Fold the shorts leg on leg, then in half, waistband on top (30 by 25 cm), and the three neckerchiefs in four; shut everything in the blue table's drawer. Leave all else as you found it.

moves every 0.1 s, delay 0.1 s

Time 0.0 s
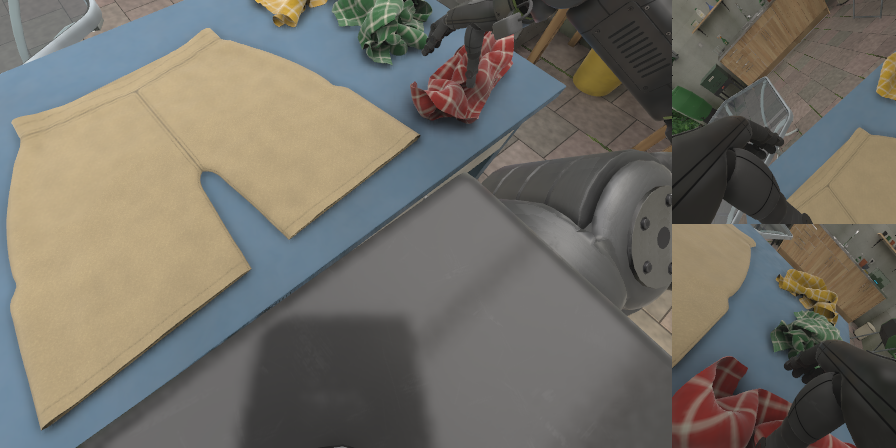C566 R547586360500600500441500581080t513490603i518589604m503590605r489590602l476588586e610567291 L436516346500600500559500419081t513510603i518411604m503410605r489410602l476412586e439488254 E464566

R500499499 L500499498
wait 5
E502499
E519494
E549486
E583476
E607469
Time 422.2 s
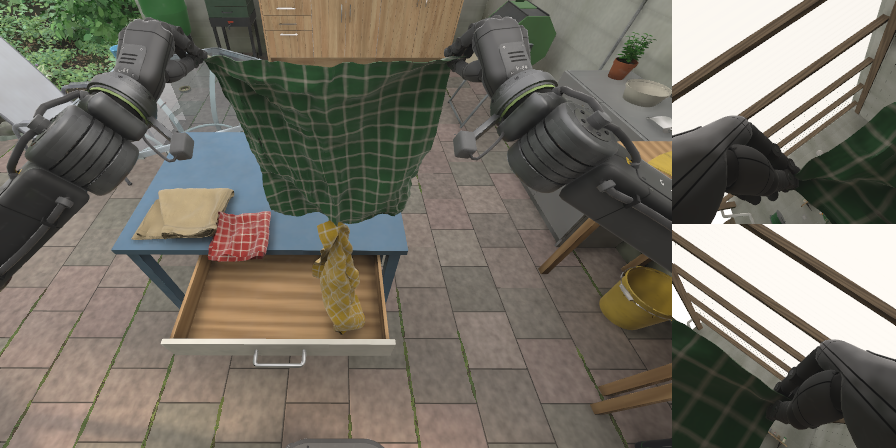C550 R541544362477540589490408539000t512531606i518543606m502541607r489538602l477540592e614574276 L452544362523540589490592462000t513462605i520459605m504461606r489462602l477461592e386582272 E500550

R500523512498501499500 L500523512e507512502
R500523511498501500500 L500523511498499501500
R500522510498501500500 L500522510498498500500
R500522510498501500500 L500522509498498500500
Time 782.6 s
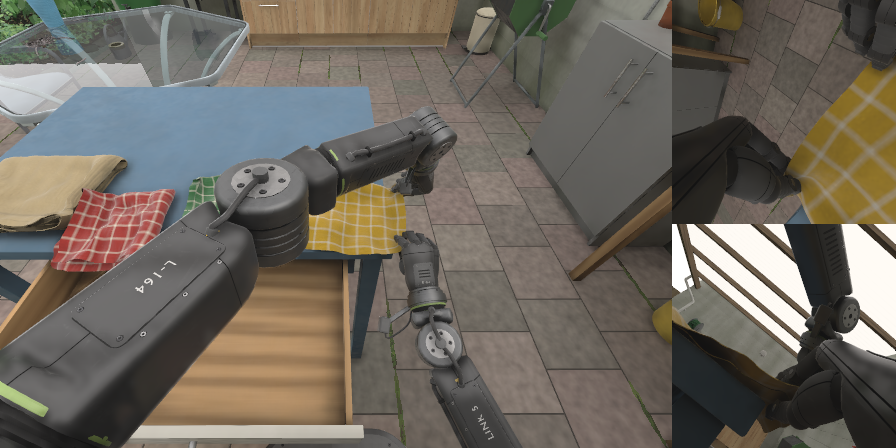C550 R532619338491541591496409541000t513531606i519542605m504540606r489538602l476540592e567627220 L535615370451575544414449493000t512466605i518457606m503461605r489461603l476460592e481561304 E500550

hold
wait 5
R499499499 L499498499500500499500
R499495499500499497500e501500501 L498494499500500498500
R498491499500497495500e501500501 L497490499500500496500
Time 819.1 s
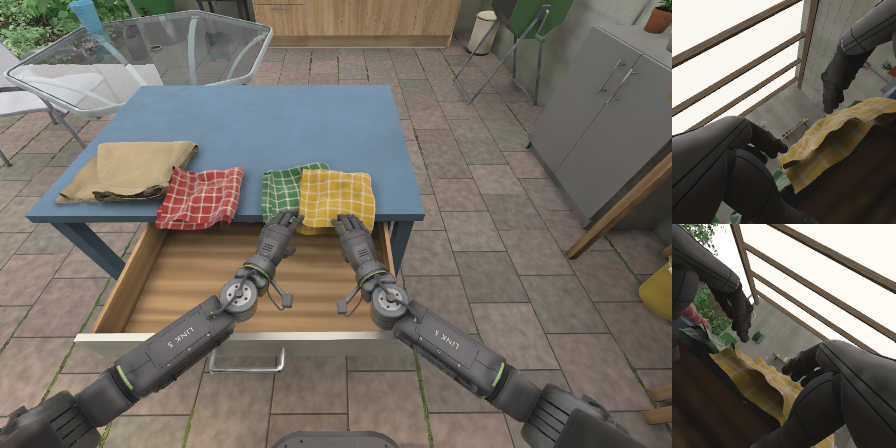C550 R501636353470559575478420555074t512496605i517583606m503583605r489583602l476583588e576622259 L475636356531559575478581445070t513502604i517421607m503419605r489418602l477418589e408616255 E500550

R479498504504500502500l500499500e480503507 L485500511504500499500t500497501i500493498
R480499506505500502500 L487499514505500498500t500492501i500496499m500502500
R483500510506500503500l500501500 L490499516506500498500t500501500i500497498m500499500
R486500513506500503500l500501500 L492499517506500498500m500499500
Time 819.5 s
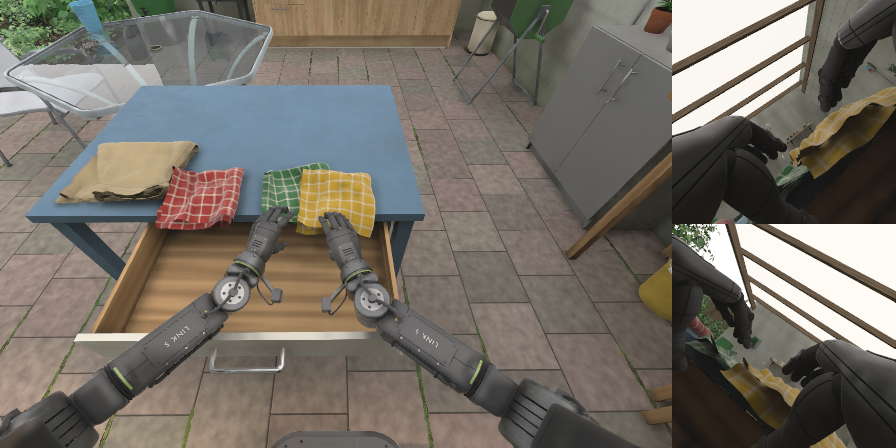C550 R494636355469555578479417551074t513496605i517582605m503583605r489583602l476582588e569623262 L470636360532555577479583449066t513498605i517419607m503420605r489418602l477419589e407615257 E500550

R491500515506500503500 L493500517506500497500t500504499m500499500
R495499515506500503500 L495500515506500497500
R499498514506500502500 L497499513506500497500i501497498
R500497513506500502500 L498498512506500498500i501497498
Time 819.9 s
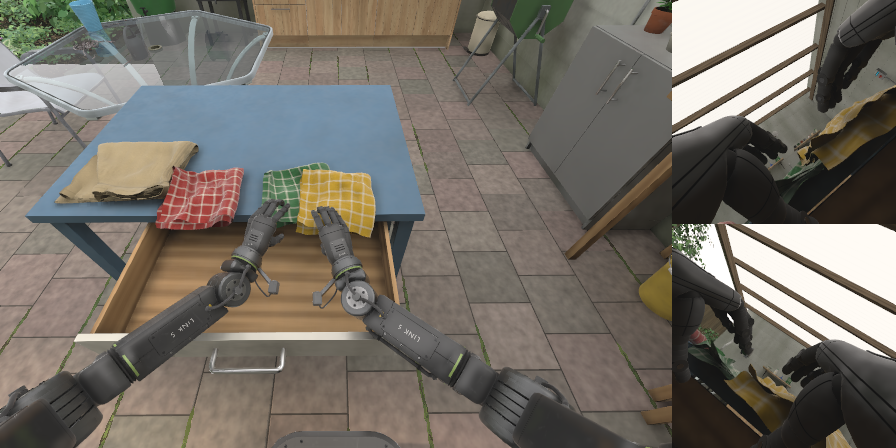C550 R491636360467548581482413545074t513496605i517583605m503583605r489583602l477583589e565622266 L468636366533549581482587455069t513502604i517421607m503419605r489419602l477419589e408612263 E500550

R500497511505500502500 L499498510505500498500t500495501i500495499m500502500
R501497510505500502500 L499498508504500499500t500500501i500498498m501500500
R501497506 L500498504503500499500t500501500m500499500
R501498503 Li500499499m500499500
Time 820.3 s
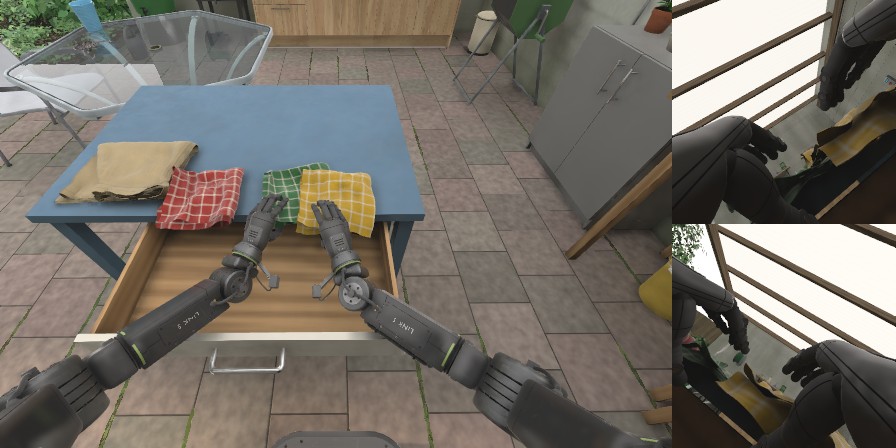C550 R491635364467543584484410540074t513496605i517583605m503583605r489583602l477583589e564620270 L467635370534543583484590460068t513500605i517419606m504420605r489419602l477419589e409611267 E500550

Li500500499
Li500501500
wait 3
R501498499 L501499501
R501496500 L500498503
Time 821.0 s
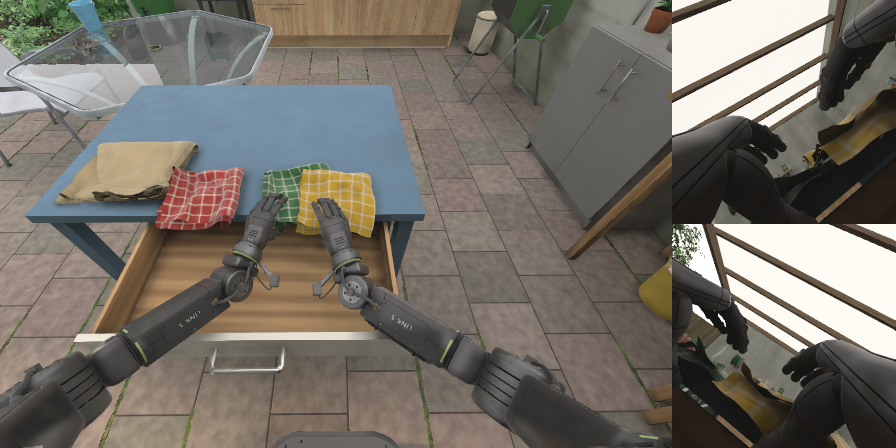C550 R491635365466542584485409539074t513496605i517583605m503583605r489583602l477583589e564620270 L468635370535542584484591461070t513502604i517420605m503419605r489419602l477419589e409611267 E500550

R501494500 L500497505501500500500
R501493501501500500500 L500496505
R500492501 L501495505
R500491502501500501500 L501494504501500500500
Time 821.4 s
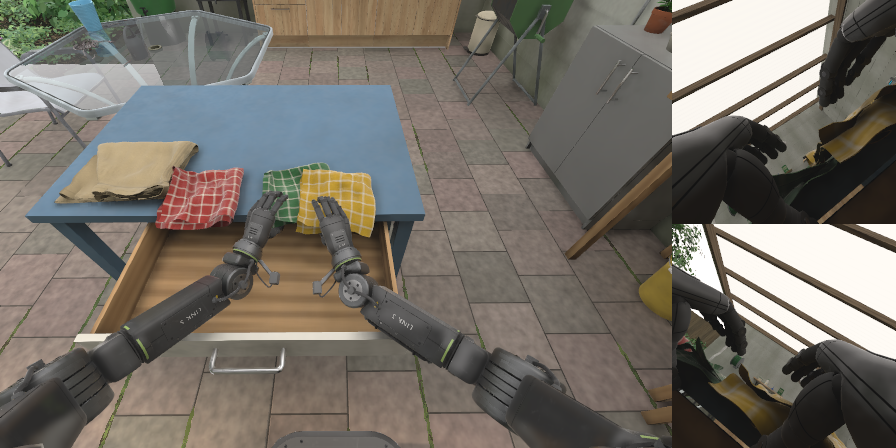C550 R491633365467542584484409539074t513496605i517583605m503583605r489583602l477583589e565620271 L468634372535542584484591462070t513502604i517420605m503419605r489419602l477419589e410611269 E500550

R500490502501500501500 L500493503
R501490503 L500492501
R501490503 L500490501
R501490504 L501490500
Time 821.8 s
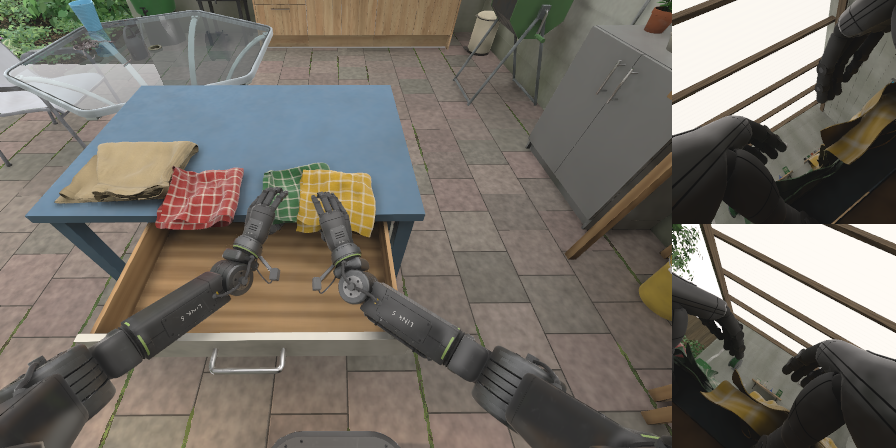C550 R491630366466541585485409538074t513496605i517583605m503583605r489583602l477583589e565619271 L467632373535541584484591462070t513502604i517420605m503419605r489419602l477419589e409610269 E500550

R500491503 L501490500
R500492503 L501491499
hold
hold
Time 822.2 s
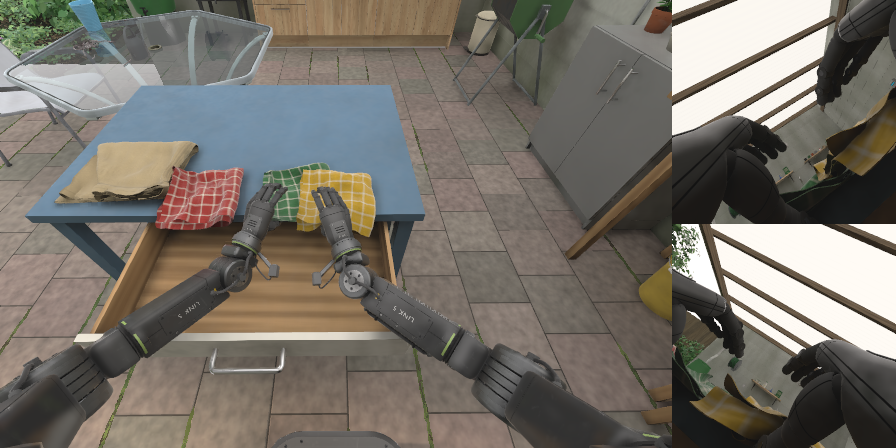C550 R491627367466541585485409538074t513496605i517583605m503583605r489583602l477583589e564619272 L468630373535541584484591462070t513502604i517420605m503419605r489419602l477419589e409610269 E500550

hold
hold
R501498499 L500497499
R501497500 L500496500
R501497500 L500494500
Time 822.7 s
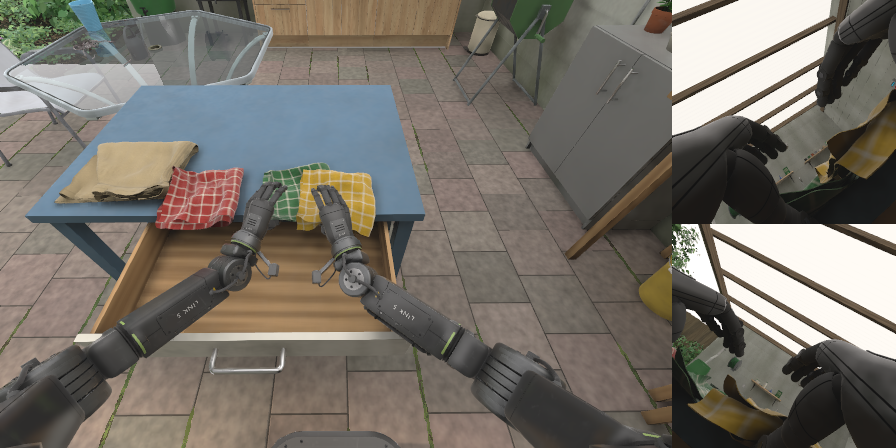C550 R491627368466541585485409538074t513496605i517583605m503583605r489583602l477583589e564619272 L468629373535541584484591462070t513502604i517420605m503419605r489419602l477419589e409610269 E500550

R501497500 L501494500
R500496500 L501494499
L501495499
hold
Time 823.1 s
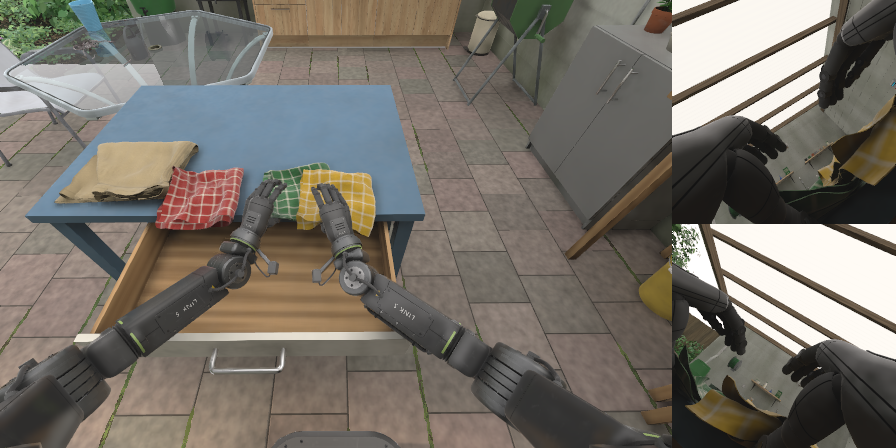C550 R491626368466541585485409538074t513496605i517583605m503583605r489583602l477583589e564619272 L468627373535541584484591462070t513502604i517420605m503419605r489419602l477419589e408610269 E500550

R501498499
hold
R501499499
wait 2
R501500499t500504500i500494500m500494500r500496500l500496502 L500500499t500495500i500505500m500505500r500506500l500504502
R501501498 L500501498
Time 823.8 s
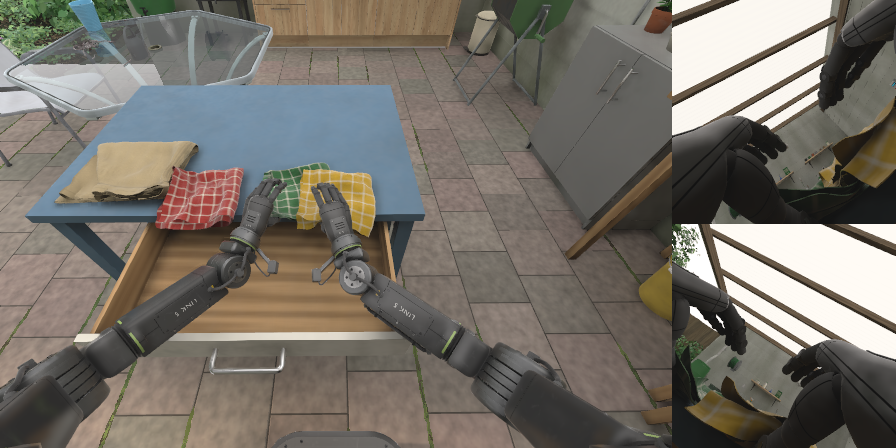C550 R491626368466541585485409538072t513497605i517581605m503581605r489582602l477582589e564619272 L468627373535541584484591462067t513501604i517421605m503420605r489420602l477420590e408610269 E500550

R501503498t500504500i500494500m500494500r500496500l500496502 L500502498t500495500i500505500m500505500r500506500l500504502
R501503498t500504499i500494500m500495500r500496500l500496502 L500502498t500495500i500505500m500505500r500506500l500504501
R501503498t500504500i500494501m500495501r500496500l500495501 L500502498t500495500i500505500m500505500r500506500l500505501
R501503498499500499500t500505500i500494500m500495500r500496500 L500502498t500495500i500505500m500505500r500505500l500505500
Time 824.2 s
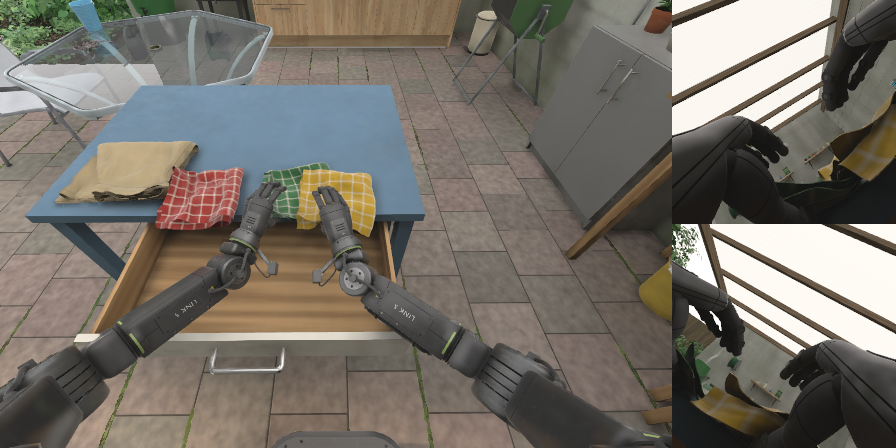C550 R491627368466541585485409538058t513502604i517573605m503574605r489577602l477575592e565619272 L467628373535541584484591462054t513494604i517428605m504427605r489429602l477428592e408610269 E500550

R501503498t500506500i500495500m500495500r500495500l500494500 L500502498t500495500i500505500m500505500r500505500l500502499
R501503498i500496500m500495500r500495500l500494500 L500503498499500500500t500496500i500505500m500505500r500505500l499499499
R502503498t500505500i500495500m500495500r500495500l500495500 L500503498t500496500i500505500m500505500r500505500l499497498
R502503498t500505500i500495500m500495500r500495500l500495500 L500503498t500496500i500505500m500505500r500505500l499497498
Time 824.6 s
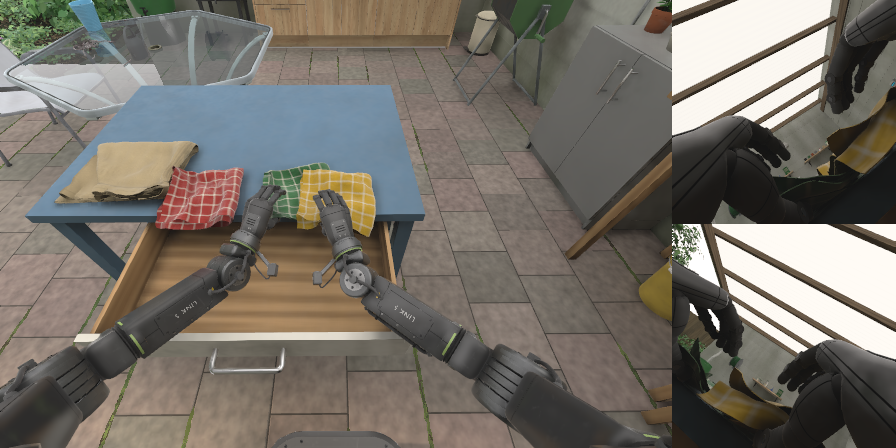C550 R491628367467542585485409539046t513508604i517566605m503567605r489571602l477568592e565619271 L467629373535542584484591462043t513489604i517434605m504433605r489435602l478432594e408610268 E500550

R501503498t500505500i500495500m500495500r500495500l500494500 L500502498t500496500i500505500m500505500r500505500l499497498
R501503498t500505500i500495500m500495500r500495500l500494500 L499502498t500496500i500505500m500505500r500505500l499493498
R501503498499500500500t500504500i500495500m500495500r500495500l500495500 L499502498t500496500i500505500m500505500r500505500
R501503498t500504500i500495500m500495500r500495500l500495500 L499503498t500496500i500505500m500505500r500504500
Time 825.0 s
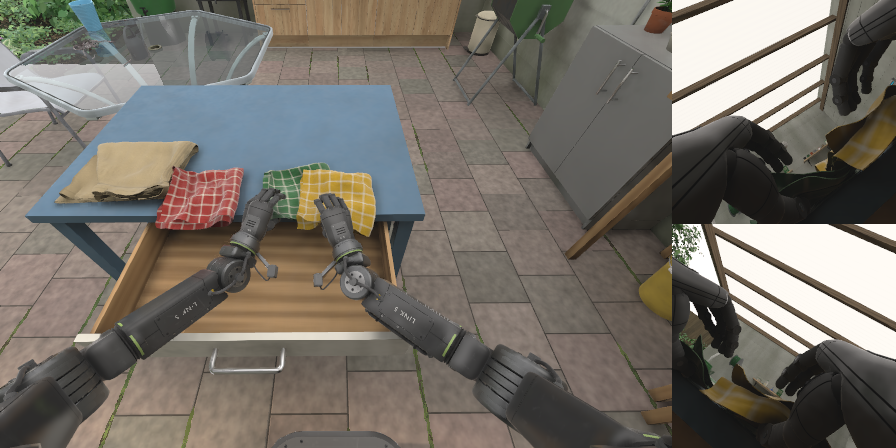C550 R491630367467542584484409539034t513514604i517560605m503561605r489565602l477561592e565619271 L467630372535542584484591461032t513484605i517441605m504440605r489441602l477429593e408610268 E500550

R501503498t500504500i500495500m500495500r500494500l500495500 L500503498499500501500t500496500i500505500m500505500r500504500
R501503498t500504500i500495500m500495500r500494500l500495500 L500503498t500495500i500505500m500505500r500504500
R501503498t500505500i500495500m500495500r500494500l500495500 L500502498t500495500i500505500m500505500r500504500
R501503498t500505500i500495500m500495500r500494500l500495500 L500502498t499495500i500505500m500505500r500504500
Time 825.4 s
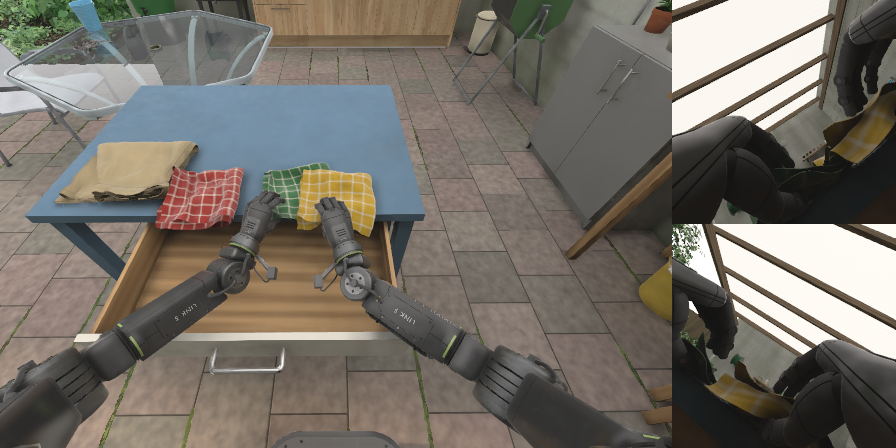C550 R492631367467543584484409540023t513518604i517554605m503555605r489557602l476555592e565619271 L467631372534543584484590460020t513479605i517447605m504446605r490446602l477428593e408610268 E500550

R502503498t500505500i500495500m500495500r500494500l501495500 L500502498t499495500i500506500m500505500r500504500
R502503498t500505500i500494500m500495500r500494500l501495500 L500503498t500496500i500506500m500505500r500504500
R502503498499500500500t499505500i500494500m500495500r500494500l500495500 L500503498t500495500i500506500m500505500r500505500
R501502498t499505500i500494500m500495500r500494500l500495500 L500503498499500500500t500495500i500506500m500505500r500505500l500497499
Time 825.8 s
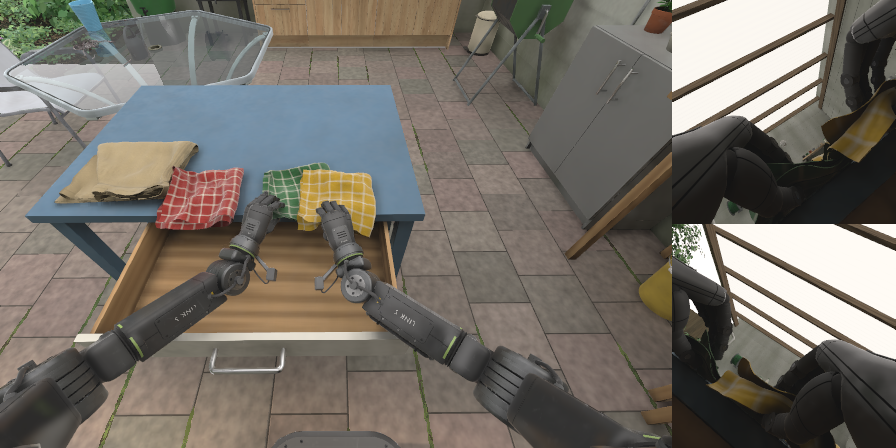C550 R492632366467543584484410540013t513523605i517548606m503549605r489551603l477549592e565619271 L466632372534543584484590460010t513475605i517453606m504452605r490450602l477428592e408610268 E500550

R501502498t500505500i500494499m500494500r500494500l500495500 L500502498t500495500i500506499m500505500r500505500
R501503498t500506500i500493499m500494500r500494500l500495500 L500502498t500495500i500506498m500505500r500505500
R501503498t500506500m500494500r500494499l500495500 L500502498t500495500m500505500r500505500
R501503498500500499500t500507500i500495499m500494500r500494499 L500503498t500493499m500506499r500505500
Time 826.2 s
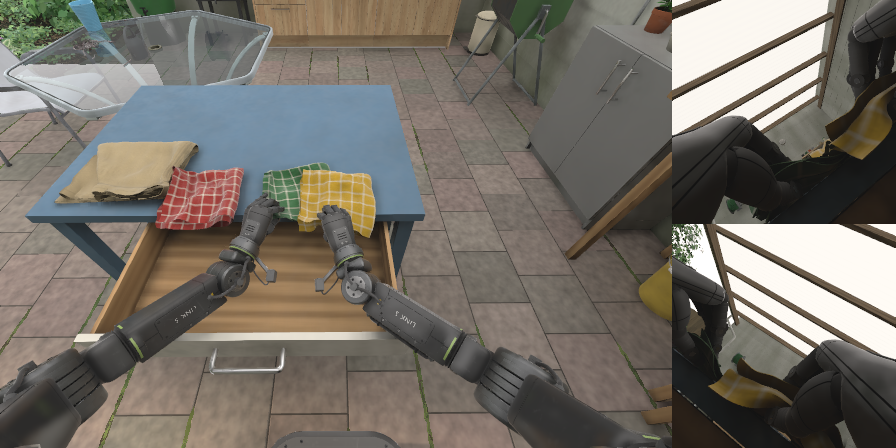C550 R492633366467543584484410540002t512528605i517542605m503542606r489542603l476542592e565620271 L466633371534543583484590460001t513471606i518458605m504457606r490457602l477427592e408610268 E500550

Rt500506499i500498499m500497499 Lt500493498i500502500m500502499r500505500
Rt501513496i499493497m501496497 Lt501485495i499508497m500505497
Rt502521492i499488495m501494496 Lt502478491i499513495m501507496
Rt503526489i498485493m501492496 Lt502476490i499515494m501508496l500499500
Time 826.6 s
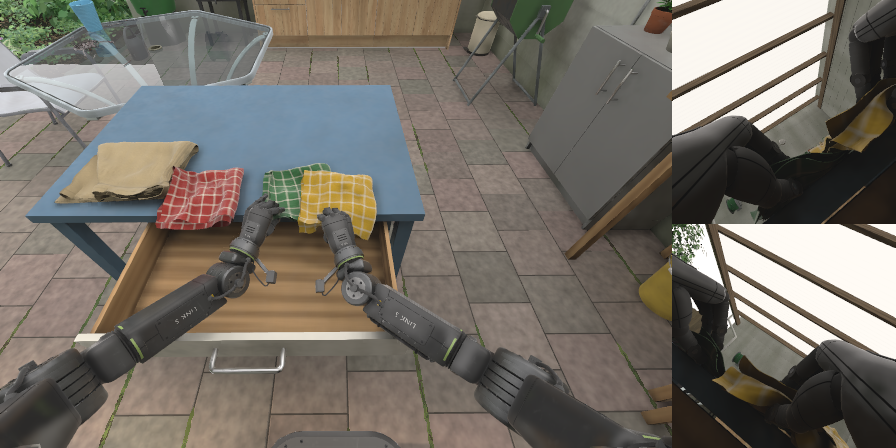C550 R492634366467544584484410540000t513529605i519542605m503541606r489539602l477540592e565620271 L466634371534543583484590460000t513469605i518456606m503458606r489461603l477427592e408610268 E500550

hold
Ri495487494
hold
L500500500
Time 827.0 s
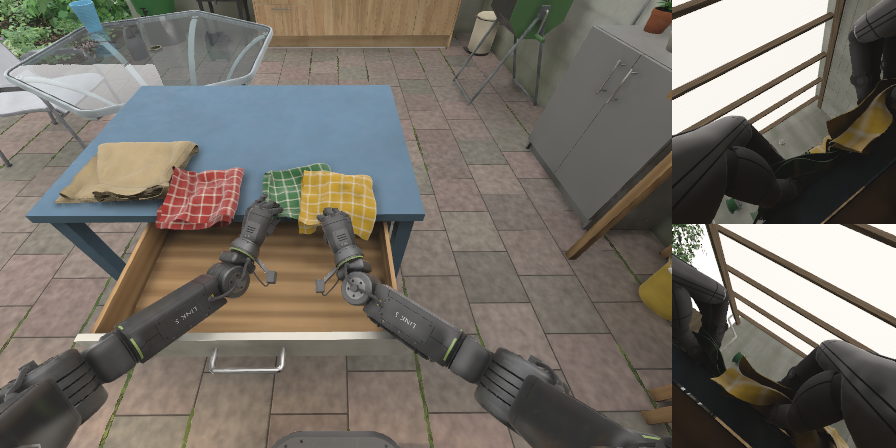C550 R492634366467544584484410540000t512529605i517541605m502541606r489539602l477540592e565620271 L466634371535543583484590460000t512469605i514456606m504458606r489461603l477426592e408610268 E500550

Ri499486493
R501499498499500500500 L500500499499500501500
R501499495498500500500 L500499496498499501500
R501498491497500499500 L501498492497499502500
R501498488496500499500 L502497487496500502500
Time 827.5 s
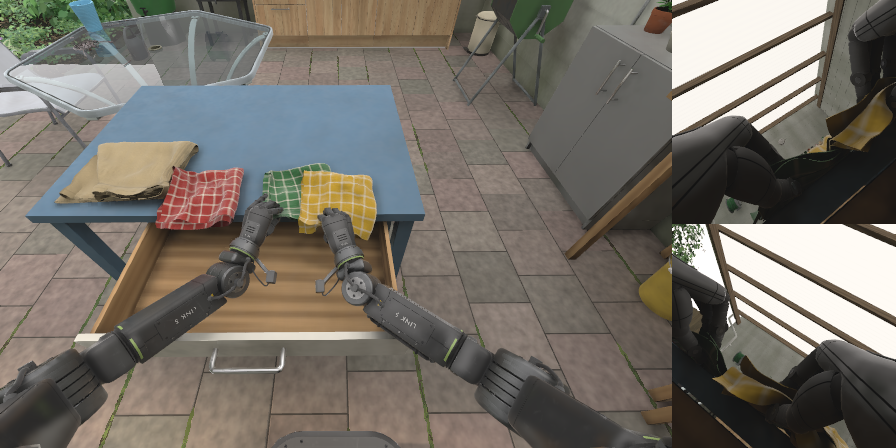C550 R492634365467545583483411542000t512529605i517542605m502541606r489539602l477540592e566620269 L466634371534545583483589458000t512469605i514457606m504458606r489461603l477426592e407611266 E500550

R501497485495500498500 L502496485495500502500t503479491i503512495m500507496
R502497483494500498500 L502496483494500502500e498508480
R502497482493500497500 L502497482493500503500t502478491i500513495
R502497481493500497500 L502497481493500503500
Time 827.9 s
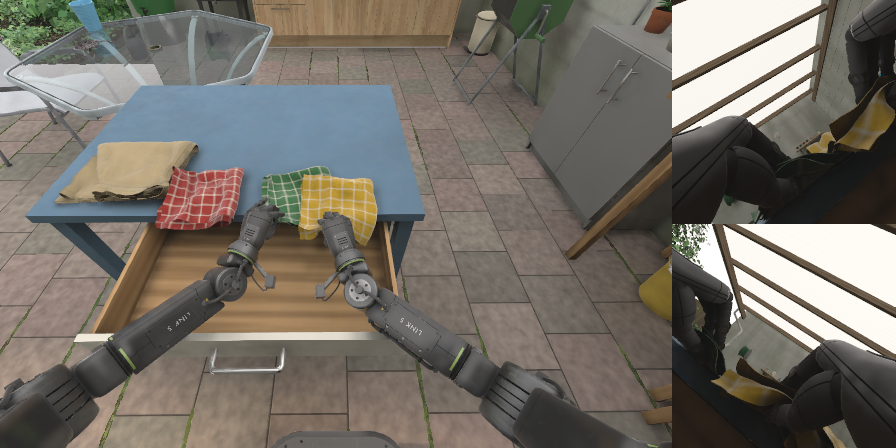C550 R493633360468551580481414547000t512529605i517542605m502541606r489539602l477540592e567623264 L466633366532551580481586453000t514469605i520457606m504457606r489461603l477426592e406613260 E500550

R502498481493499497500 L502497480493501503500i498514494
R502499481492499497500 L503498480492502503500t503477490
R501499481491498496500 L503498481492502504500
R501501482491498496500 L503500482491502504500m500508496
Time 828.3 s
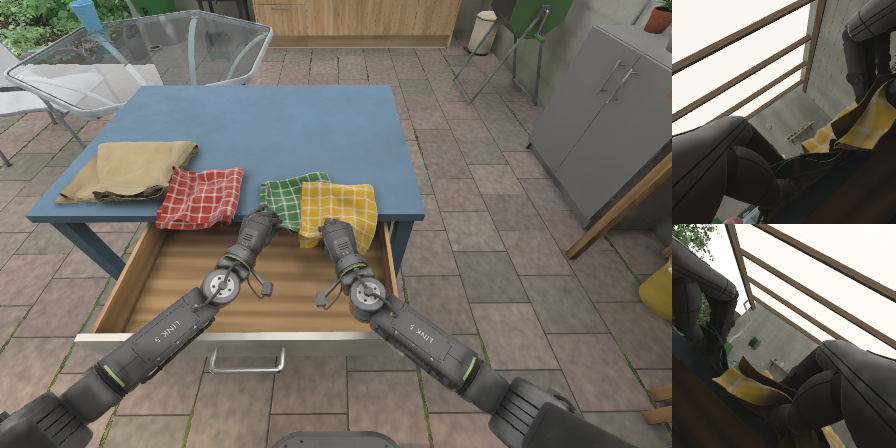C550 R493633354470558575478419554000t512529605i517542605m502541606r489539602l477540592e571623261 L467633360531559575478581446000t512469605i514456606m504458606r489461603l477426592e404614254 E500550

R501503482491498496500 L502502483491502504500t503477490
R501505484491498496500 L501505484490502504500
R501505485491498496500 L501506485491502504500
R501505486492498496500 L501506486492502504500
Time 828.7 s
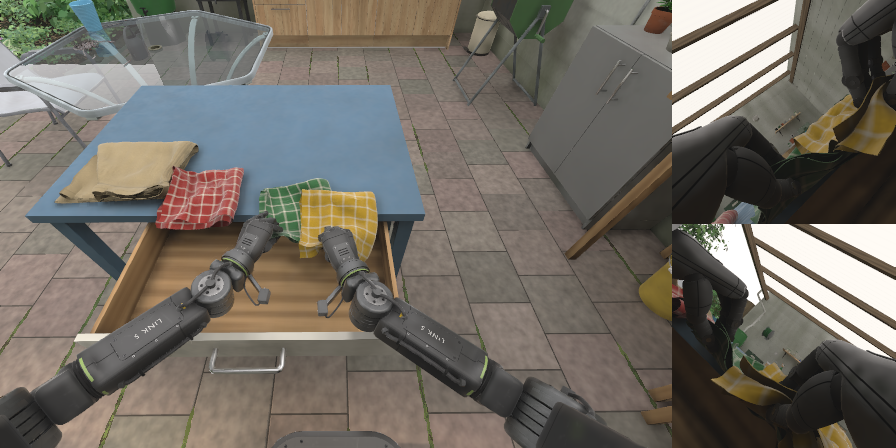C550 R493635348471567568473426562000t512529605i517542605m502541606r489539602l477540592e575621262 L467634354530567568473574438000t512469605i514456606m503458606r489461603l477426592e397607257 E500550

R501506487492498497500 L501506487493502504500
R501506489493498497500 L500505489494502503500
R501504492495499498500 L500505491494501502500
R501502495
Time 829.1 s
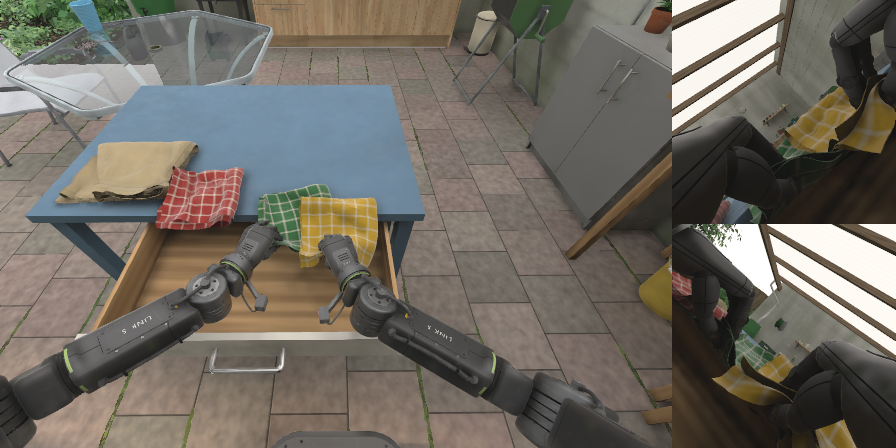C550 R494637344472574561469433567000t512529605i517542605m502541606r489539602l477540592e578620263 L467637350528574561469567433000t512469605i514456606m503458606r489461603l477426592e393603258 E500550

L501501497
hold
hold
hold
